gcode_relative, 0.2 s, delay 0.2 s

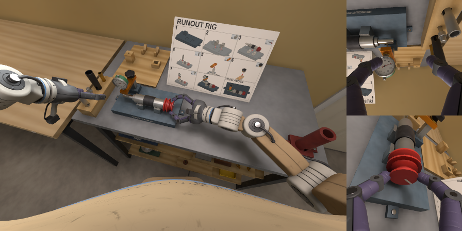R 431 -7 894, 50 78 -38, 79 -23 56, 40, tips 0 -29 146, 0 27 146. L 408 278 1011, 59 -17 -79, 28 96 0, 69, tips 0 43 146, 0 -43 147. Base. Head -1 59. Camera 85 0 1402, 51 -1 -86, -1 -100 0

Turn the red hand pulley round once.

T1 G91 G1 X0.0 Y0.0 Z0.0 A-0.2 B0.0 C0.1 S49.5
T1 M100 (thumb) 0.0 -4.3 0.1
T1 M100 (index) 0.0 4.9 0.2
T2 G91 G1 X0.0 Y0.0 Z0.0 A0.0 B0.0 C0.0 S69.6
